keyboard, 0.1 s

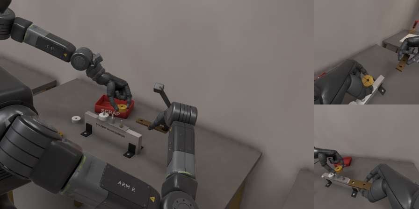R 50 611 996, -57 74 35, 53 0 85, 9, tips 15 30 124, 15 61 126, 6 45 63, -10 43 56, -22 41 51. L -65 626 1129, 30 81 -50, -85 0 -53, 17, tips 15 -24 124, 15 -68 125, 7 -44 64, -10 -41 57, -22 -41 52. Base. Camera 787, 5 47 88, 100 -10 0

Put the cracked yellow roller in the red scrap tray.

R> x9 L> a1 w6 q4 x15
